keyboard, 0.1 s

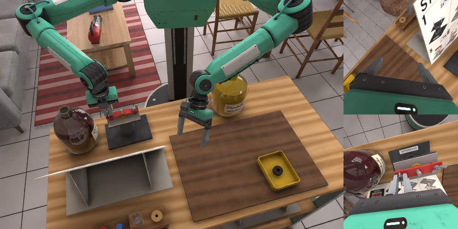R -287 798 602, 0 100 0, 98 1 22, 14. L 42 775 463, -17 84 -52, -72 25 64, 100. Base. Camera 975, -3 81 59, 100 4 0

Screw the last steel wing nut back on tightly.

R> f3 e2 x14
